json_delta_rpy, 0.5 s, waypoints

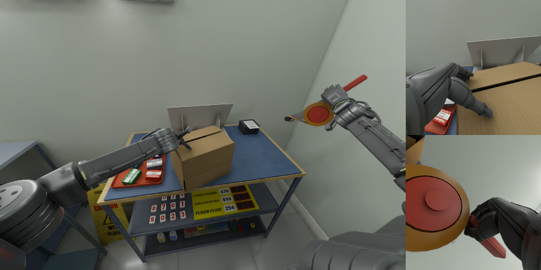R 397 -818 1249, 24 -96 -17, 87 13 48, 16, tips 13 24 105, 19 53 105, 3 53 105, -11 52 102, -22 50 91. L 606 -195 1081, 19 -57 -80, -98 -13 -15, 81, tips 18 9 104, 18 -87 105, 3 -90 105, -8 -90 102, -23 -88 86. Base. Head -27 33. Camera 129 -44 1443, 74 -38 -55, -46 -89 0

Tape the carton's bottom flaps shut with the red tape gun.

{"right": {"position": {"x": 89.6, "y": 108.8, "z": -33.2}, "rotation": {"roll": -2.9, "pitch": 0.9, "yaw": 25.8}, "grip": 0.01, "thumb": {"thumb_x": 1.8, "thumb_y": 36.9, "thumb_z": -19.1}, "index": {"index_x": -1.7, "index_y": -15.2, "index_z": -5.9}, "middle": {"middle_x": -0.5, "middle_y": -4.9, "middle_z": -1.3}, "ring": {"ring_x": 1.0, "ring_y": -2.0, "ring_z": 0.0}, "little": {"little_x": -1.0, "little_y": -3.0, "little_z": -1.0}}, "left": {"position": {"x": 0.4, "y": -1.8, "z": -9.4}, "rotation": {"roll": 0.1, "pitch": 0.3, "yaw": -0.1}, "thumb": {"thumb_x": -10.8, "thumb_y": 3.5, "thumb_z": -2.0}, "index": {"index_x": -0.2, "index_y": -2.2, "index_z": -1.1}, "middle": {"middle_x": -0.4, "middle_y": -0.4, "middle_z": -0.4}, "ring": {"ring_x": -4.0, "ring_y": 0.9, "ring_z": 1.0}, "little": {"little_x": -0.1, "little_y": 0.0, "little_z": 0.3}}, "base": {"forward": 0.0, "left": -0.1, "turn_left": 0.0}}
